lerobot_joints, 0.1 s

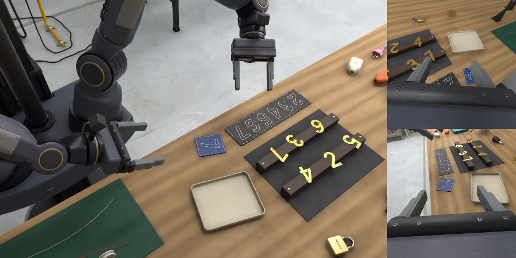R joints -30 27 5 125 112 28 31, 359 145 165, 22 89 -40, 97 -26 -4, 96. L joints 32 13 -33 95 54 83 57, 389 461 176, 64 -55 -53, -64 -77 3, 75. Torso joints 472. Camera 779 -92 784, -48 42 -77, 65 76 1
{"right_j1.pos": -29.8, "right_j2.pos": 26.8, "right_j3.pos": 4.7, "right_j4.pos": 125.1, "right_j5.pos": 112.4, "right_j6.pos": 27.9, "right_j7.pos": 31.1, "right_grip.pos": 87, "left_j1.pos": 32.5, "left_j2.pos": 13.1, "left_j3.pos": -32.8, "left_j4.pos": 94.6, "left_j5.pos": 54.5, "left_j6.pos": 82.6, "left_j7.pos": 57.1, "left_grip.pos": 68, "t1.pos": 471.9}

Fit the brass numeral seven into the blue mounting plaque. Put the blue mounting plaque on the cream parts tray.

{"right_j1.pos": -39.1, "right_j2.pos": 32.1, "right_j3.pos": 1.9, "right_j4.pos": 123.2, "right_j5.pos": 129.9, "right_j6.pos": 23.8, "right_j7.pos": 20.6, "right_grip.pos": 87, "left_j1.pos": 29.4, "left_j2.pos": 17.1, "left_j3.pos": -31.5, "left_j4.pos": 89.3, "left_j5.pos": 49.3, "left_j6.pos": 80.9, "left_j7.pos": 57.5, "left_grip.pos": 68, "t1.pos": 471.9}
